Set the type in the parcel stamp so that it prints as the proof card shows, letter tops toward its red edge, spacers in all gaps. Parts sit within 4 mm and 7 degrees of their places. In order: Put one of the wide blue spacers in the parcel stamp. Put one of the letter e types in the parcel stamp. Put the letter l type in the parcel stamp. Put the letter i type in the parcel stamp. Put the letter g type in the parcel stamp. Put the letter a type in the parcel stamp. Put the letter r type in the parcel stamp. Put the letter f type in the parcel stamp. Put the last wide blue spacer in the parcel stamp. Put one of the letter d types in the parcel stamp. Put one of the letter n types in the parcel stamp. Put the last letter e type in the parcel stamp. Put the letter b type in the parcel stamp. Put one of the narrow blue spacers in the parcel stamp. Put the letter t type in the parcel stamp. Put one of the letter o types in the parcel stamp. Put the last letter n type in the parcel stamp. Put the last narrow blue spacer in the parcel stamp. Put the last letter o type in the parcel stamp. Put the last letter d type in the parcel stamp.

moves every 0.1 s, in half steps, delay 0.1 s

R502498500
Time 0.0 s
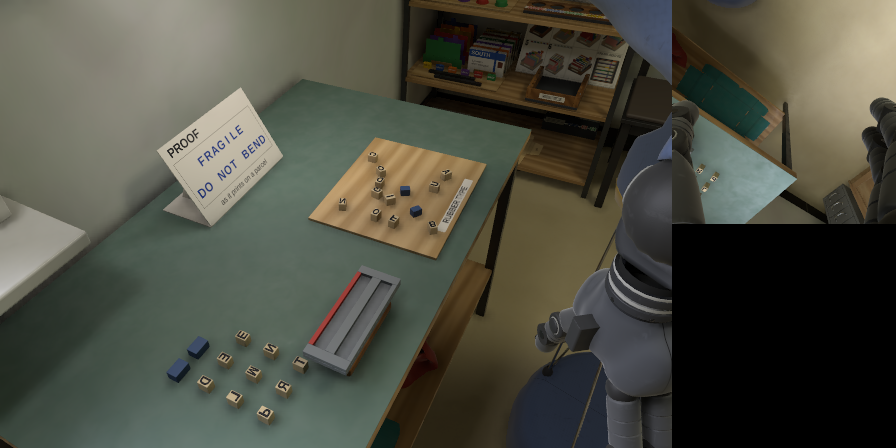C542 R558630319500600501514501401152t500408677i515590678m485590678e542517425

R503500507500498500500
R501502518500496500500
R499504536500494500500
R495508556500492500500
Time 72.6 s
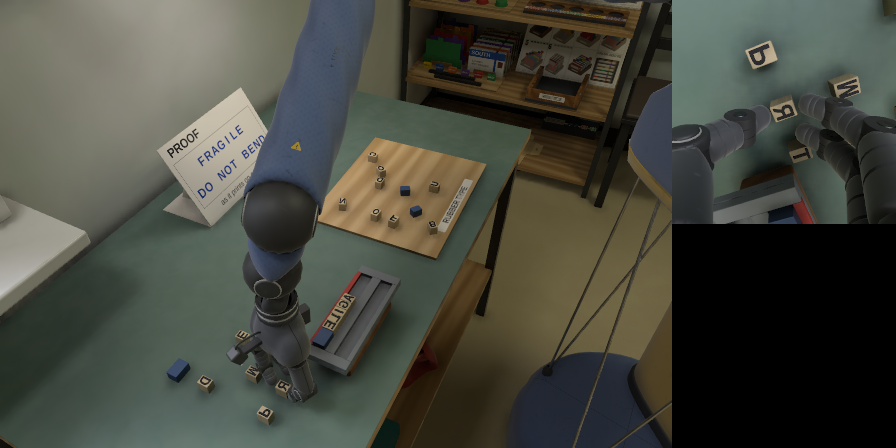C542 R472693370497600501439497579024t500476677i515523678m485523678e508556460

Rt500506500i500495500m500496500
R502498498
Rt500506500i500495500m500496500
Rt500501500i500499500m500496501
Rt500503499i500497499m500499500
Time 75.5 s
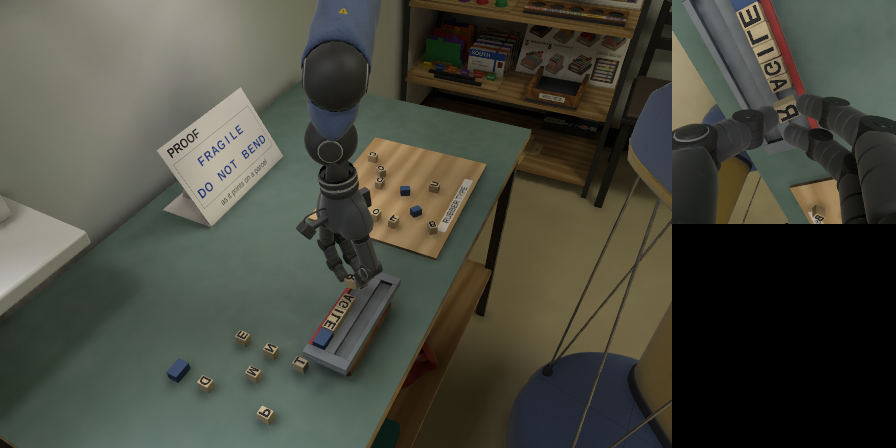C542 R501673409512599494443512581009t500484676i515520678m485511675e513544512

hold
R503504496500502500500
R503512493500504502500
R503516494e497508493
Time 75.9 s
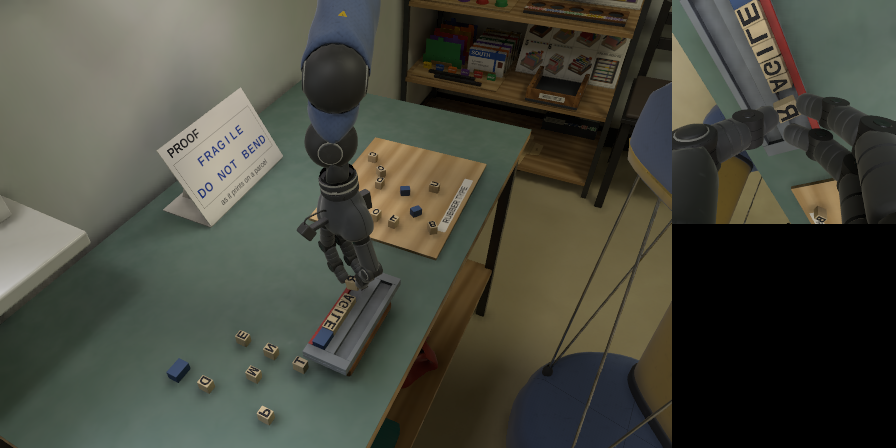C542 R501674409512599493444512582009t500484676i515520678m485511675e513544512

R501512496e498506491
R498508498
R500508498t500508497i500487495
R500508500
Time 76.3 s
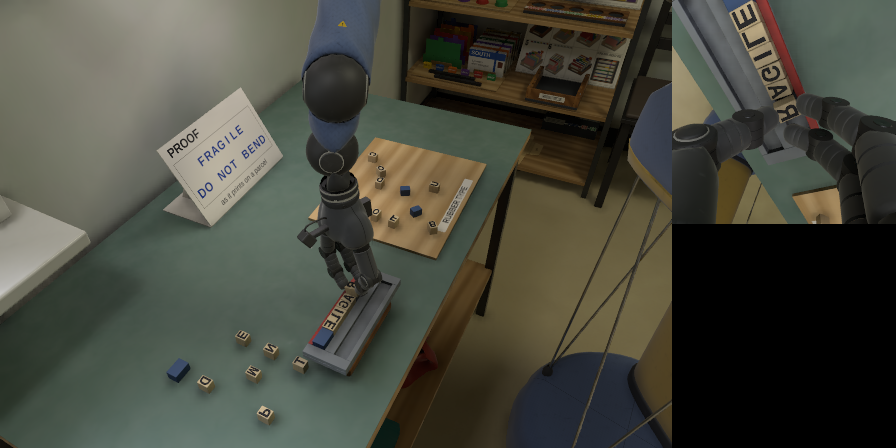C542 R501677408511599493444512582009t500484676i515520678m485511675e513546511

R500508500502500502500
R502506498505500507500
R505504495508500514500
R505502493509500518500
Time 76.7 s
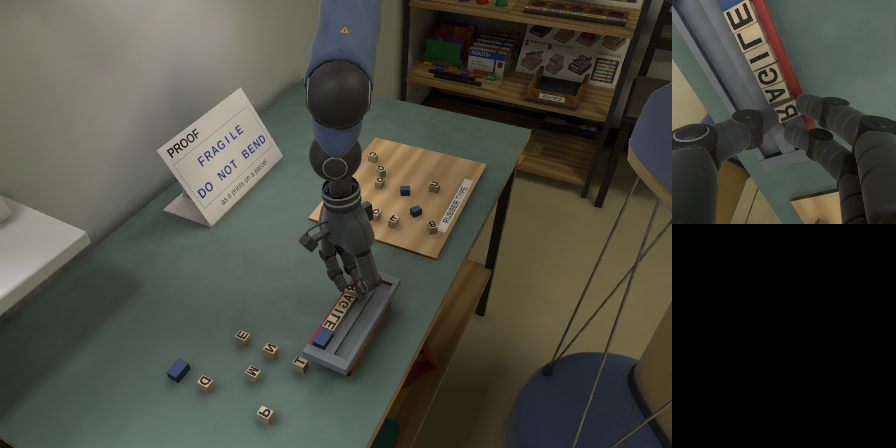C542 R501679408508600495444508582009t500483676i515520678m485511675e512546510

R505502493509500516500
R503500494
R503498496501500504500
hold
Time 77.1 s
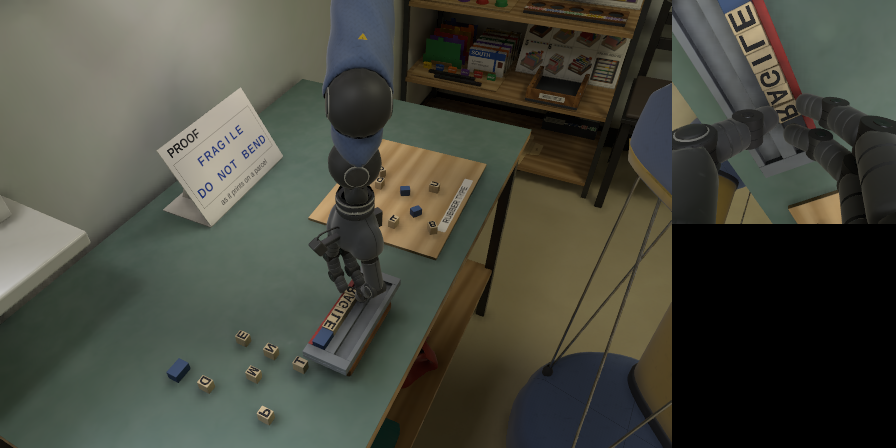C542 R501680408499600500443499582009t500484676i515520678m485511675e512544504

hold
Rt500506498i500490497
Rt500502499i500497499
Rt500499500i500501500m500501500
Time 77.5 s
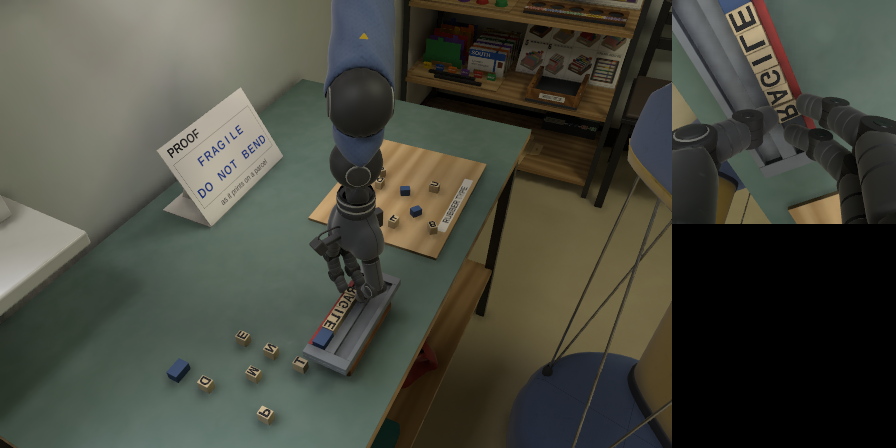C542 R501680408499600500443499582010t500483676i515520678m485511675e512544504

Rt500498500i500502500m500502500
Rt500498500i500502500m500503500
hold
hold
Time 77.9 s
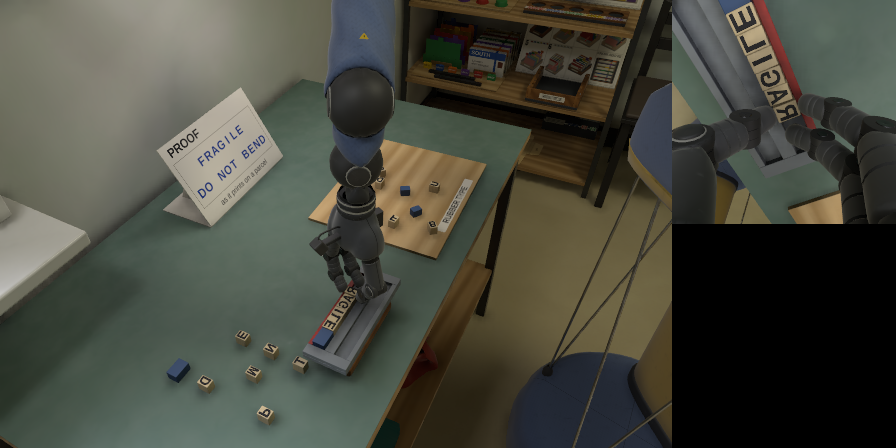C542 R501680408499600500443499582014t500481676i515522678m485513675e512544504

R502492498t500499500
R502486498
R502472498t500498500m500502501
R502464500500502500500i500498500m500504502
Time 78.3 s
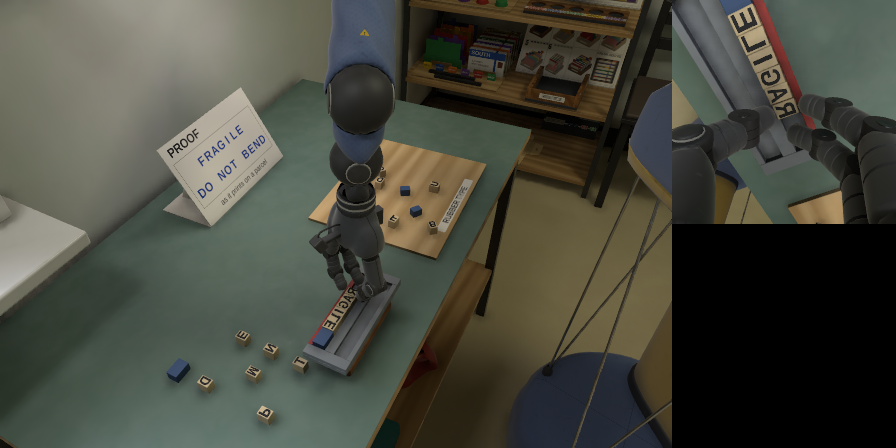C542 R501677408498600500443499582016t500480676i515523678m485514675e512542505

R503468505500516500500m500505502
R504480509502534500500t500499501m500505502
R508488520502554500500
R511490529500570500500e506510534
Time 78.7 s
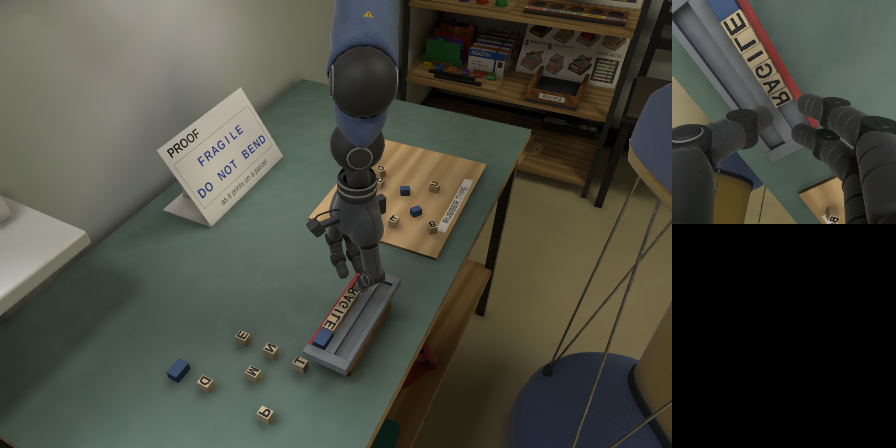C542 R502672410498600501464499593019t500478677i515521678m485519678e513541508

R513492537500584500500t500499500m500502500e507514540
R514494541500592498500e507520546
R516498544500596498500m500501500e509522551
R516500544500598498500e509526547
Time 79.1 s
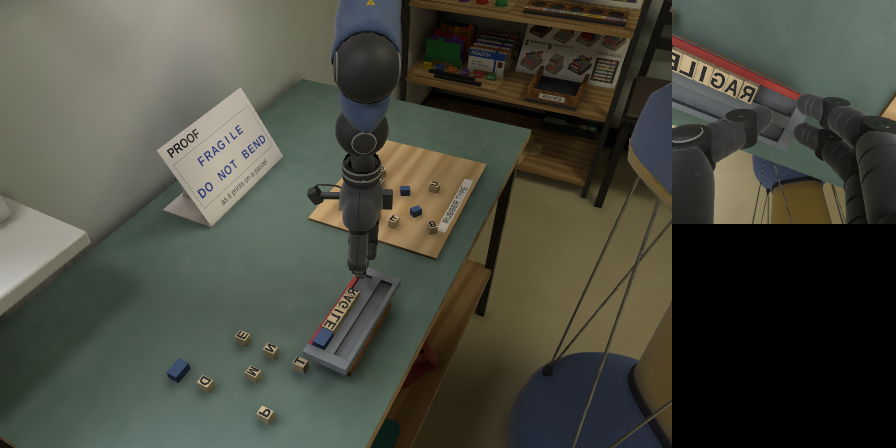C542 R504672418499600501520499598021t500477677i515521678m485521678e514543515

R516498544502598500500e511522551
R516498544502596500500e513520551
R514498543500596498500e515520550
R514500541500598498500
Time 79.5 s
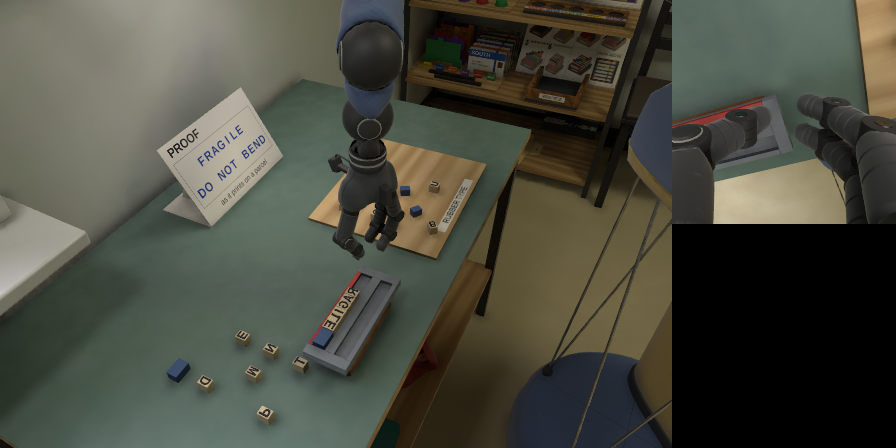C542 R507672428500600502580499560021t500477677i515521678m485521678e517547525

R516500544500598498500
R516500546500600498500
R514500543500598500500e522520555
R516502544500598498500e524516554
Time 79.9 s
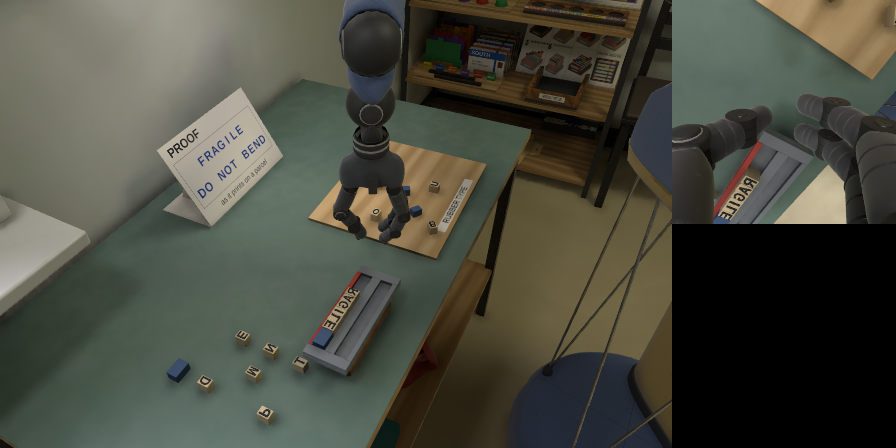C542 R510672439502600500598498482021t500477677i515521678m485521678e522553540

R516502544500596498500e526520556
R516502544500598498500e528522556
R516502544500598500500e530520557
R516504544500598500500e532520557
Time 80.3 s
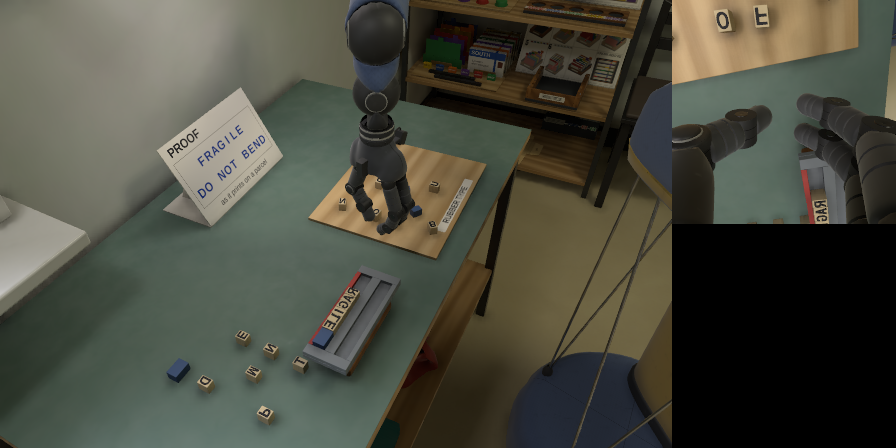C542 R513673448502600499561498421021t500477677i515521678m485521678e528557551

R516504544498596500500e535520553
R514506541498596500500e535520553
R516506544500598500500e535522553
R516508542500596500500e532512545
